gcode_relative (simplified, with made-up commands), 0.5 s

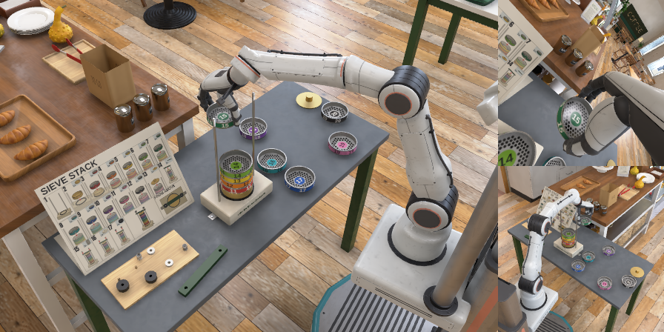R 748 7 271, -2 -17 -99, 99 -15 1, 99, tips 22 6 177, 34 126 178, 9 127 178, -14 60 80, -31 59 72. Base. Camera 7 1006 1303, 38 -59 -72, -84 -54 0

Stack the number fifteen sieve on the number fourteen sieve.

G91 G1 X-59.3 Y66.1 Z-21.6 A0.0 B0.0 C-1.4 S84.3
